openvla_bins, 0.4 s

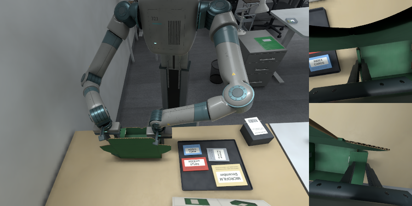R -223 222 881, 9 66 74, -100 4 9, 40. L 37 247 901, 9 67 74, -100 4 9, 9. Base. Camera 883, -9 -66 -74

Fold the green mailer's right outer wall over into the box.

146 134 134 128 128 128 179 128 128 128 128 128 128 0 128 128 128
